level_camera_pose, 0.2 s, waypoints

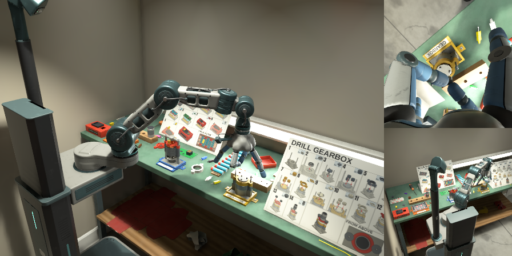R 200 659 1078, 0 100 0, 51 0 86, 5, tips 0 -12 127, 102 0 154, 0 12 127, -103 0 154. Base. Camera 791, 1 41 91, 100 -1 0
R550665519500600500551500586005t500500500i500500500m500500500r500500500 B500500500

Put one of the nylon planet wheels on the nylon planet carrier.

R552665516501600500563499577000t500501498m500497497
